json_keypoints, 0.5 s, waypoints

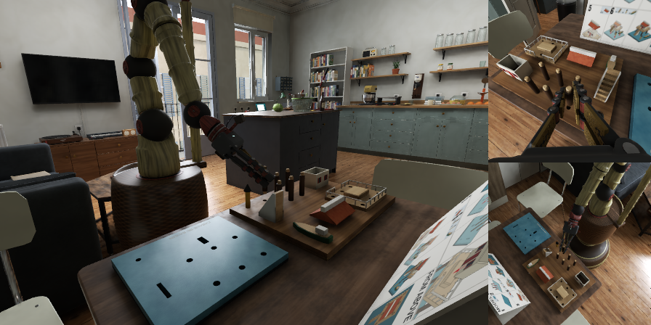R 484 172 843, 62 44 -65, 58 -81 0, 14. Camera 1006 -272 1062, -79 56 -25, 58 81 -3
{"arm": {"points": [409.2, 119.1, 920.4, 473.8, 186.0, 842.7, 493.6, 158.4, 842.8]}}

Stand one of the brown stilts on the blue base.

{"arm": {"points": [484.6, 52.9, 960.3, 550.8, 117.8, 882.8, 567.7, 93.9, 882.7]}}
